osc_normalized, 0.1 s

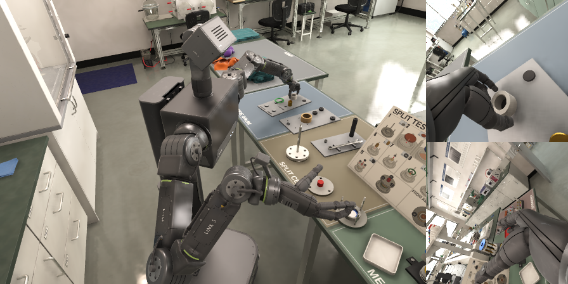R 476 -271 409, 69 73 4, 71 -65 -27, 81, tips 13 -10 103, 18 89 104, 3 90 105, -11 90 102, -24 88 86. L 236 825 32, 0 0 -100, -51 -86 0, 34, tips 13 -7 105, 13 -72 105, 5 -37 62, -8 -34 56, -18 -33 50. Base. Camera 434 -729 852, -36 72 -60, 92 39 -8

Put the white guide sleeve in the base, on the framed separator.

[0.000, 0.000, 0.000, 0.000, 0.000, 0.000, -1.00, 0.000, 0.000, 0.000, 0.000, 0.000, 0.000, 0.000, 0.000, 0.000, 0.000, 0.000, 0.000, 0.000, 0.000, 0.000, 0.000, 0.000, 0.000, 0.000, 0.000, 0.000, 0.28, 0.000, -0.013, 0.000, 0.000, 0.012, 0.000, 0.000, 0.000, 0.000, 0.000, 0.000, 0.000, 0.000, 0.000, 0.000, 0.000, 0.000, 0.000]
